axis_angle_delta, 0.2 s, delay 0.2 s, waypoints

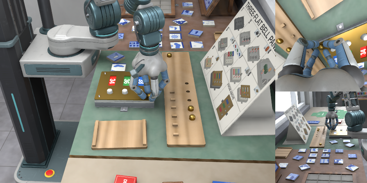R 415 -308 53, 0 1 -100, -35 94 0, 24, tips 0 -21 157, 22 0 158, 0 22 157, -22 0 158. Base. Camera 457 -1209 725, -7 80 -59, 100 7 -3

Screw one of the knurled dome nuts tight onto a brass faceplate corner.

position: 0.0 0.0 -0.1; rotation: -0.01 0.00 -1.00 35.9; gripper: 0.7; thumb: 0.0 1.2 -0.4; index: -1.6 0.0 -0.7; middle: 0.0 -1.6 -0.6; ring: 1.7 0.0 -0.7
base: 0.0 0.0 0.0
